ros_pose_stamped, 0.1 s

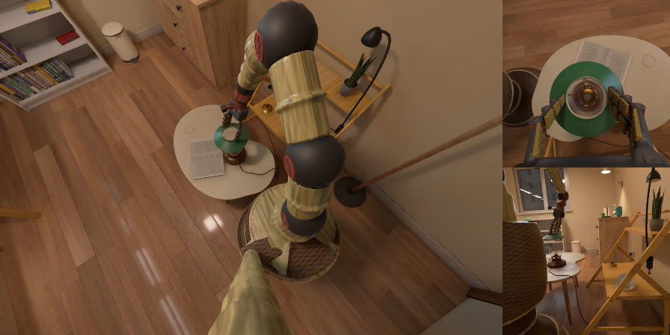R 554 68 379, -7 37 -93, 99 16 -1, 91. Base. Camera 31 170 1181, 34 -14 -93, -38 -92 0
pose: {position: {x: 0.5537, y: 0.0680, z: 0.3791}, orientation: {x: -0.636, y: -0.748, z: -0.119, w: 0.148}}
gripper: {position: 0.0911}
base: {forward: 0.0000, left: 0.0000, turn_left: 0.000}

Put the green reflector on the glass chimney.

pose: {position: {x: 0.5532, y: 0.0686, z: 0.3768}, orientation: {x: -0.637, y: -0.747, z: -0.120, w: 0.147}}
gripper: {position: 0.0796}
base: {forward: 0.0000, left: 0.0001, turn_left: 0.000}
